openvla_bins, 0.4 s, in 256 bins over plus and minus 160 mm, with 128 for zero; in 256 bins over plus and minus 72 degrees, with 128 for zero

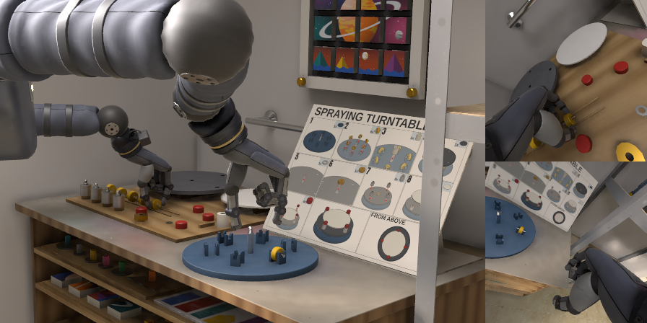R 23 88 1209, -1 98 19, 90 -7 43, 36, tips 15 12 124, 15 81 125, 6 44 74, -10 40 66, -21 39 60. L -203 93 1836, -1 98 18, -76 11 -64, 14, tips 16 -27 124, 16 -67 125, 6 -43 73, -10 -40 65, -21 -39 59. Base. Camera 461, 1 -98 -18

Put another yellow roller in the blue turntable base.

128 128 128 128 128 128 96 128 128 128 128 128 128 128 128 128 128 128 128 128 128 128 128 128 128 128 128 128 28 128 124 128 128 131 128 128 128 128 128 128 128 127 128 128 128 128 128
